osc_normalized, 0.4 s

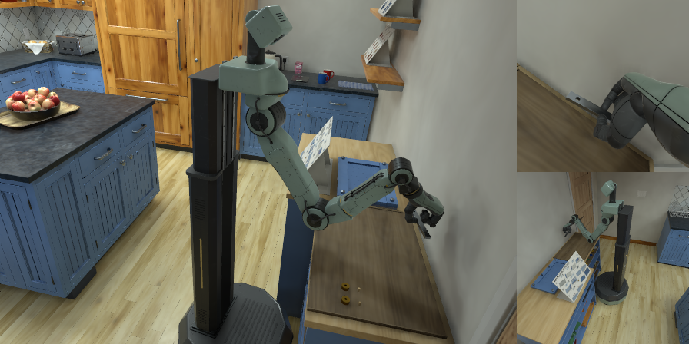R 670 23 184, 2 11 -99, 97 23 4, 5, tips 22 38 129, 24 70 131, 8 54 76, -14 52 68. Base. Camera 421 -1133 912, -26 84 -48, 94 33 6

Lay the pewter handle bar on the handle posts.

[-0.087, 0.601, -0.001, -0.002, 0.009, 0.092, 1.00, 0.000, 0.000, 0.000, 0.000, 0.000, 0.000, 0.000, 0.000, 0.000, 0.000, 0.000, 0.000, 0.000, 0.000, 0.000]
